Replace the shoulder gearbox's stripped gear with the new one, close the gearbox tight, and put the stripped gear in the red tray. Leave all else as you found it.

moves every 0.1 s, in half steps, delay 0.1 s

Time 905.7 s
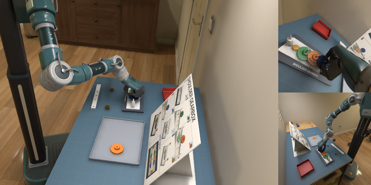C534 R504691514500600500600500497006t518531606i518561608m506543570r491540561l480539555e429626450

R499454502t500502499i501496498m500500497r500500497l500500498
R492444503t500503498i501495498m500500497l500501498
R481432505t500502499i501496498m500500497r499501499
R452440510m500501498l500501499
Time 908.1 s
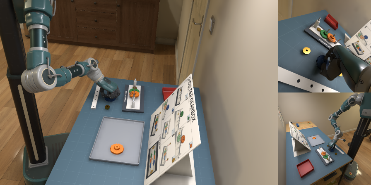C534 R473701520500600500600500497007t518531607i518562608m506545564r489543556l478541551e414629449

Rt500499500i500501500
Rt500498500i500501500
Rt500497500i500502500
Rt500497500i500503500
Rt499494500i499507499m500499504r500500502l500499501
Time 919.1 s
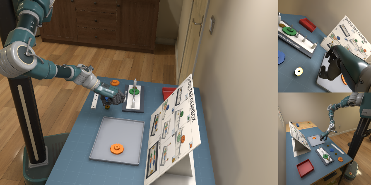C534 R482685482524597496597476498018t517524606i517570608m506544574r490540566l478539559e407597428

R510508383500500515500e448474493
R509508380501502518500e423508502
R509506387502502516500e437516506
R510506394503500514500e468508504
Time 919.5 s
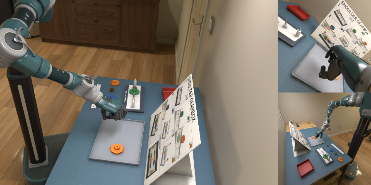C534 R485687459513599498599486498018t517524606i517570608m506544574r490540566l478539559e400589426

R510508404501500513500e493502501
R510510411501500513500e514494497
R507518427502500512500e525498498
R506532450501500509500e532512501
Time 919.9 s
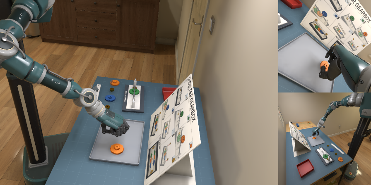C534 R486688438504600500600496497018t517524606i517570608m506544574r490540566l478539559e397589426

R503538477e524520504
R500524494e516514503
R497508501
hold
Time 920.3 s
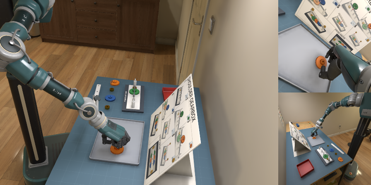C534 R487694431500600500600500497018t517524606i517570608m506544574r490540566l478539559e400592427

hold
hold
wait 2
R500500504
hold
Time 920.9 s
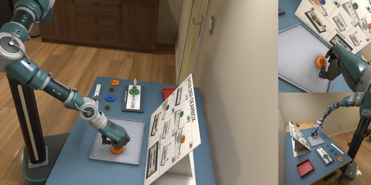C534 R487694431500600500600500497018t517524606i517570608m506544574r490540566l478539559e400593427

hold
hold
R505510498
R512522497
R512526497
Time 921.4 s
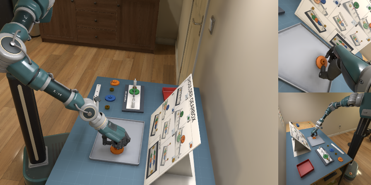C534 R488697430500600500600500497018t517524606i517570608m506544574r490540566l478539559e403594427

R504524500
R497516501
hold
hold
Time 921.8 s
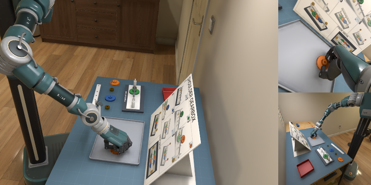C534 R490700430500600500600500497018t517524606i517570607m506544574r490540566l478539559e405596428

hold
Re499506502
Re489518506
Re478530510
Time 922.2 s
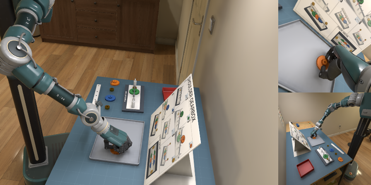C534 R490700430500600500600500497018t517524606i517570607m506544574r490540566l478539559e404596428

Re474538515
Ri500501501e470544520
Re480534516
hold
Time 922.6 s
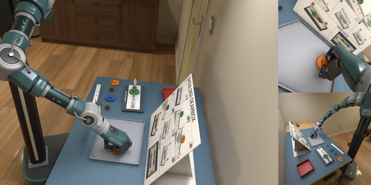C534 R489700430501600500600499497018t517524606i517570607m506544574r490540566l478539559e398604431

Ri500500502
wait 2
Ri499501501
Rt500504500i500496500
Rt500505500i500495500
Ri501495500
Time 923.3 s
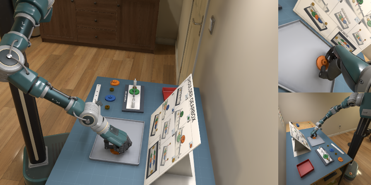C534 R490700430501600500600499497017t517524606i517569608m506544574r490540566l478539559e397606432

Rt500498500i501495500
Ri500495500
hold
Ri500496501
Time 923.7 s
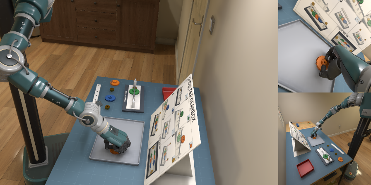C534 R489700430501600500600499497012t517526606i518562607m506544574r490540566l478539559e397606432

Ri500496501
Ri500496500
Ri500496500
Rt500501500i500499500
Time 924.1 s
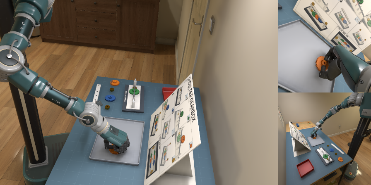C534 R489700430501600500600499497011t517524606i519556607m506544574r490540566l478539559e397606432

Rt500505499i500498499m500500499r500500499l501500499
Rt501508498i501495497m500500497r500500497l501500497
Rt501508497i502493496
R498494504m500500497r500500497l501501497
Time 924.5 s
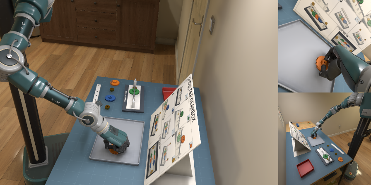C534 R489700430501600500600499497008t518528607i518558608m506544572r490540564l479539557e397606432

R496472505i501491496m500500497r500500497l501501498
R498442506501502503500t498503497i500492496m500500497l501501498
R498412506t498500498i500494497m500500497r500500497l500500498e467478495
R500400520499500497500t498499499m500500497l500500498e449512513
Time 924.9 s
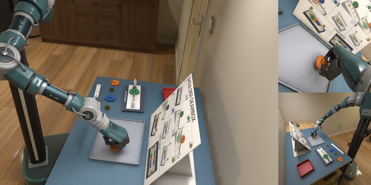C534 R489693430499600500600501496007t518529607i518559608m506544568r490540561l479540554e394603431

R502414551498498490500i501493496m500500497r500501497l500500498e438558539
R508440584494498484500t499502498m500500497l500501498e450578553
R516466607493500480500t500504498i501493497m500500497
R519480619492500477500i501494497m500501498r500501499
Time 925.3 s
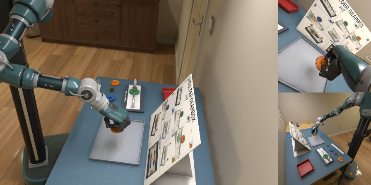C534 R490677441507600497600493497008t517527607i518557607m506544565r490541557l479541552e383611437

R518488623494500478500t500501499i501496498l500501499
R518490623493500480500t499500498r499501499l500501500
R518492621495500485500m500500501
R520494621r500501500l500500501
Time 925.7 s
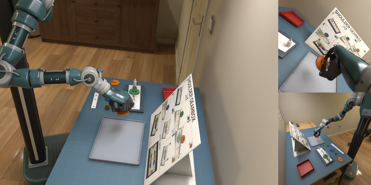C534 R494675465522597493598478498009t517527606i519557608m506545563r490542557l478542551e379629452

R521498620
R521502620501500503500t500503499i501495498
R521506620504500510500t500502499i501496498m500500499l500500499
R524508619506500516500t500503499i501495498
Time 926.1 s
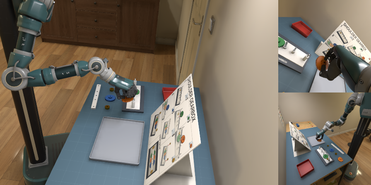C534 R499675492521598494598479497009t517527607i519557608m506545564r490543557l478542552e387645471

R524510617507498520500t500503498i501494497r499500499
R523514616508498523500t500504498i501493496
R522516613507500525500t500505497
R519522599507500520500i501491495
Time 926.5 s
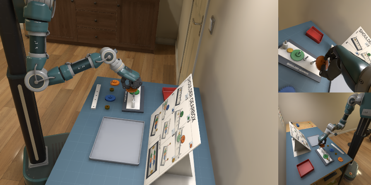C534 R503677512508600498600492497008t518528607i519558608m506545563r490543556l478542551e398651481

R511536566505500513500t499504497i501492495e537510535
R503540529t499502498i501493496e514500502
R498524506i502492496e505498489
R497506501
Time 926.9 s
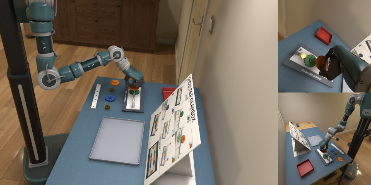C534 R505684524499600500600501497008t518529607i518558608m506545563r489543556l478542551e407653490

Rt498500498i501495497
hold
Rt499500499m500500501r500500501l501500501
Ri500496498
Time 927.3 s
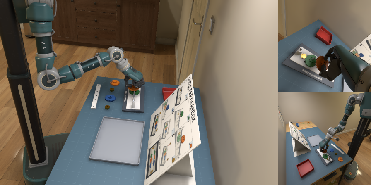C534 R505684524500600501600500497009t517527606i519557607m506545563r489543556l478542551e407653489

R496500498
R496498498
R496498498
hold
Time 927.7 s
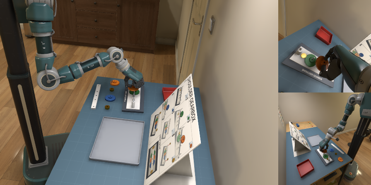C534 R505684523500600501600500497009t517527606i519557607m506545564r490543557l478542552e407653489

hold
R500500500500504500500
R503500499502508501500
R505500498502512501500
R503500497502510501500
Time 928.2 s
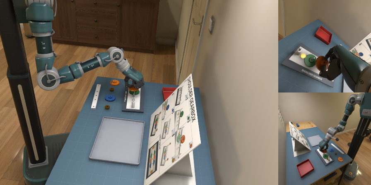C534 R505685523499600501600501494009t517527606i519557607m506545564r490543557l478542552e407653490

R501502498502506501500
R500504500
R499506502
R497508501
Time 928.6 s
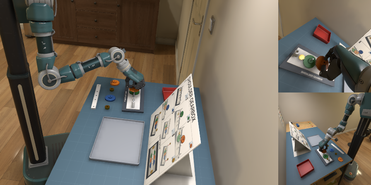C534 R506685522499600502599502489009t517527606i519557607m506545564r490543557l478542552e407654491

R497510501
R497510501
hold
hold
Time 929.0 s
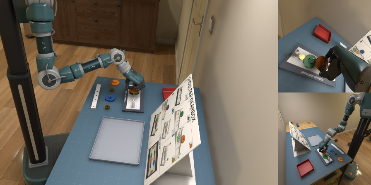C534 R506687523499600502599502489009t517527606i519557607m506545564r490543557l478542552e407654491

hold
R497510501
R497522501
R496530500
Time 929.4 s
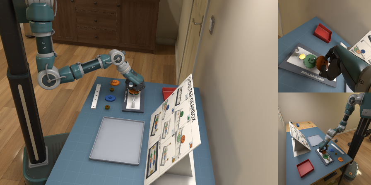C534 R506689523499600503599501489009t517527606i519557607m506545564r490543557l478542552e407654491

R497528501
R497522501
R497516501t500502498
Rt500501499
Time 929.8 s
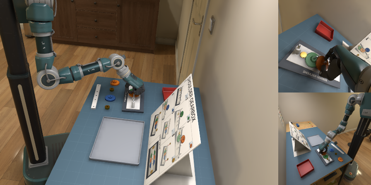C534 R506694523499600502599502489009t517527606i519557607m506545564r490543557l478542552e406654492

Ri501497499
Rt500502499i501496499
Rt500503498i501495498r500500499
Rt500504498i501494497m500500499
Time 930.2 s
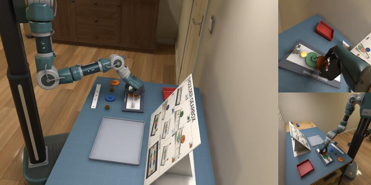C534 R506695522499600502599501489009t517527606i519557607m506545564r490543557l478542552e405654492

Rt500502499i500497499
Rt500499500i500499500m500500501r500500501
R497502501t500498500i500501500m500500501
Rt499497500i500502500
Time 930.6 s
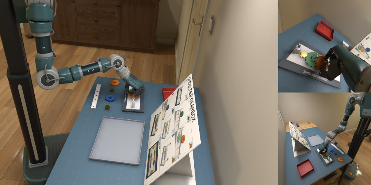C534 R506694523499600503599501489009t517527606i519557607m506545564r490543557l478542552e405654492

Rt499497500i500503500
Rt500497500i500503500
Rt499493500i498512500m500499504r500499502l500499501
Rt500493501i498514501m500500506r500498504l501498505
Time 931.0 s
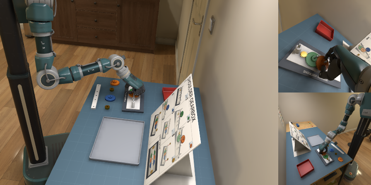C534 R506695523499600503599501489014t517523606i519560607m506545564r490542558l478542552e405654492

Ri498513501m500500506r500499503l500499504
Rt500499501i499505501m500500507r500499506l501499506
Rt501504500i500499501
Rt500505499
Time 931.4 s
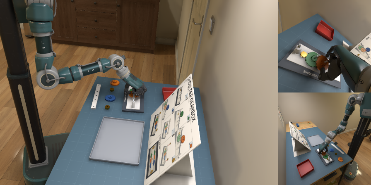C534 R506695523499600502599501489025t516518607i517574608m506544573r490540563l479539558e405654492

Rt500502499i500499499l500500501
Rt500503499i501496498m500500498r500501500l500500499
Rt500506499i501493497m500500497r500501497l500500497
Ri501492498m500500497l501500497
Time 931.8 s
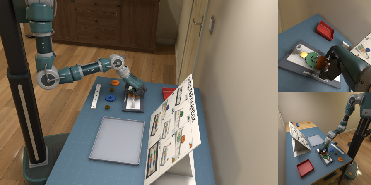C534 R506695523499600502599501489020t516523606i517572607m506544573r490541564l479539559e406654492

Rt501506499i501491498m500500497r500500497
Rm500500497r500500497l501501498
R495490502i502491497m500500497l500500498
R495470502m500500497r500501497l500500498
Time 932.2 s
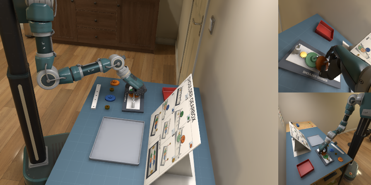C534 R506695522499600502599501489016t517526606i517571608m506544569r490541560l479540555e406654492

R492440503t500503499i502492497m500500497l500500498
R488412503499498497500t500502499i501493498m500500497r500501498l500501498
R462416502498496499500t499500500i500494498m500500497r500501498l500501498
R425446497498494499500t500496501i499504502m500499508r500498509l500499507
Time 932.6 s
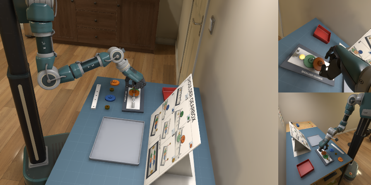C534 R505682523500600502599500490011t517528605i518565606m506544566r490542557l478540553e406654491

R394480494497494501500t500496501m500498508
R383494494497494501500m500500507e395480462
R389508495498494499500r500500502
R404530496498494499500m500501501
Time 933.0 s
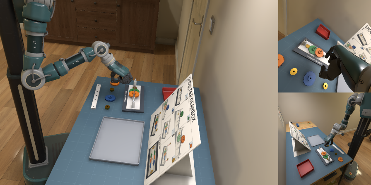C534 R482678521500600500600500495017t517524606i517570608m506543574r490540566l478539560e386650484

R431552499499496502500
R467566501e464482478
R491568501e490492483
R500562500e503496484
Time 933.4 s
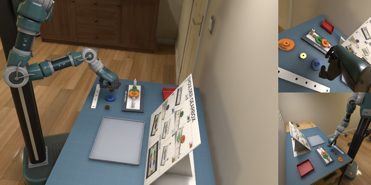C534 R473688521499600500600501497017t517524606i517570608m506544574r490540566l478539560e376646482

R499544502e504496486
R499522502e505496487
hold
hold
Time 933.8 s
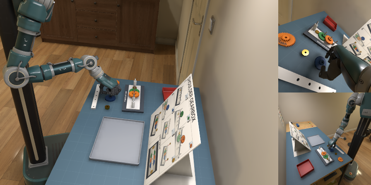C534 R473696521499600500600501497017t517524606i517570608m506544574r490540566l478539560e377646479

hold
hold
hold
R501500503
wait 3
R499512502
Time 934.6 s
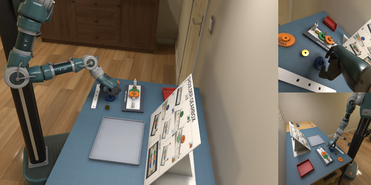C534 R473696521499600500600501497017t517524606i517570608m506544574r490540566l478539560e377646479

R502526501
R502530501
R501524503
R499514502
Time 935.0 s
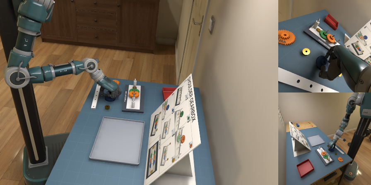C534 R473700521499600500600501496017t517524606i517570608m506544574r490540566l478539560e378646480

hold
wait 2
Rt500505500i500496500
hold
Ri500496501
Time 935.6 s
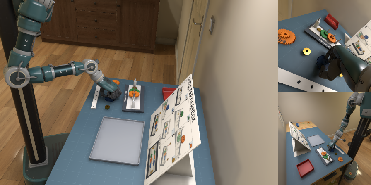C534 R474701521500600500600500496016t517525606i517568607m506544574r490540566l478539560e377646480

Rt500498500i500496501
Ri500496501
Ri501495500
Ri501495500
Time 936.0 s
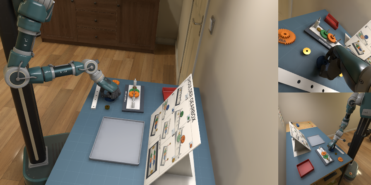C534 R473701521500600500600500496012t517526606i518562607m507544574r490540566l478539560e377646480

R497502501i500496501
Ri500496501
Rt500502500i500499500
Rt500506498i500498498m500500498r500501498l501500498
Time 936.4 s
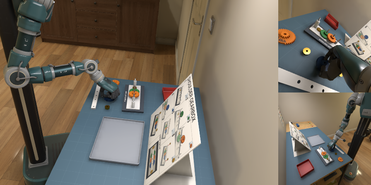C534 R473701521500600500600500496010t517525607i518557608m507544574r490540566l478539560e377646480

Rt501509497i501495496m500500497r500500497
R499490502i502493496m500500497r500500497l501500497
R499466502m500500497r500500497
R500436500t499503498i501492496m500500497r500500497l501500497
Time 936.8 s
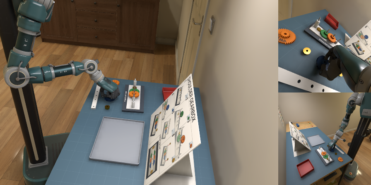C534 R473701521499600500600501496007t518530607i518559608m507544571r490540563l479539558e377646480

R500410500t498501498i500493496m500500497r500500497
R514404497m500500497r500500497l500500498
R542418494t499502498i502492496m500500497r500500497l500500498
R575446486t499504498i502492496m500500497l500500498e586518486
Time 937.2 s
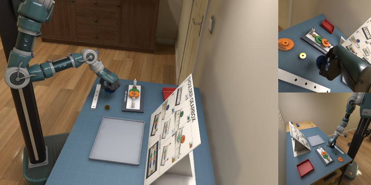C534 R474685520500600500600500496007t518529606i518559608m507544567r491540560l479539555e379646478

R599474481m500500497r499501498l500501498
R610494477i501491495m500501498
R607504478m500501498l500501499
R586514482r500501499l500501499
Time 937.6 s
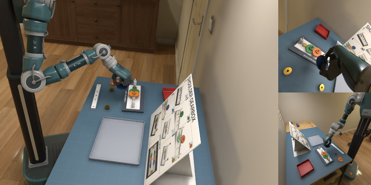C534 R492678517499600500600501497006t518530607i519560608m507544564r490540557l479540552e398649477

R550530489
R519534497
R502520501r500502499l500501499
hold
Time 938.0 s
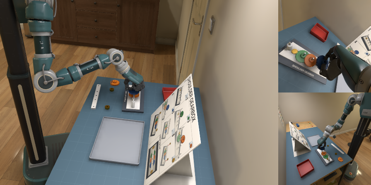C534 R505683514499600500600501497007t518530607i518559608m507545563r490541556l478541551e407650478

R497500501499500497500
hold
hold
hold
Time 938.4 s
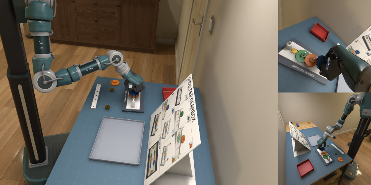C534 R505684514500600500600500497007t518530607i518559608m507545563r490543556l478542551e407650479

hold
hold
R496498500
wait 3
R499498502496496498500
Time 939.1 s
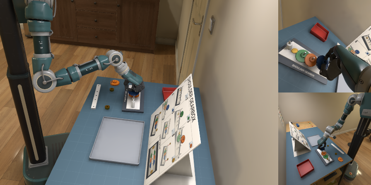C534 R504684514500600500600500497007t518530607i518559608m507545563r490543556l478542551e407650478

R498498504492492499500
R500498504490490498500
R501500503490490498500t498503497
R499502502
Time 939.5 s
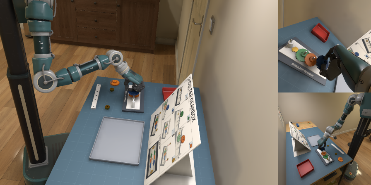C534 R505684514501600495600499502007t518530607i518559608m507545563r490543556l478542551e407649478

R497504501
R497506501
R497506501
R497508501
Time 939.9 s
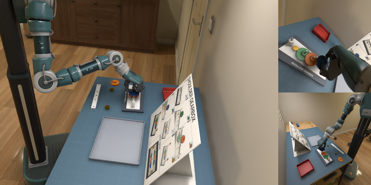C534 R505685514501600493600499504007t518530607i518559608m507545563r490543556l478542551e408649477

R497510501
hold
hold
hold
